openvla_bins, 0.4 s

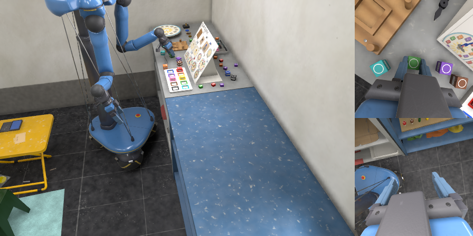R -343 -8 1785, 47 64 61, 14 62 -77, 94. L -46 -503 2314, 39 51 77, 61 48 -63, 33. Base. Camera 1884, -4 -77 -63

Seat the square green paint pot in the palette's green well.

128 128 128 128 128 128 255 127 122 123 128 128 128 0 128 128 128
